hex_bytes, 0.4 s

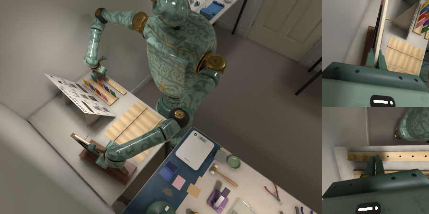R -437 1103 921, 11 97 22, 88 1 -47, 5. L -279 881 257, -52 81 29, 49 0 87, 8. Base. Camera 1156, 0 87 50, 100 0 0

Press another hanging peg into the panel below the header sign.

7D99194517FE6EF7FFFFF800800800800800800FFF800800800
